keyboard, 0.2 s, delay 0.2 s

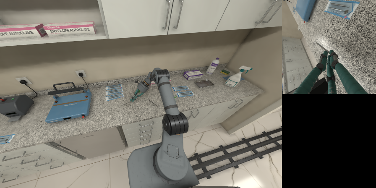R -87 705 598, -63 72 -31, -15 28 95, 10. Camera 791, 0 72 69, 100 0 0

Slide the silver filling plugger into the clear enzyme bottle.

> d16 r43 s1 i10 q6 j3 x3
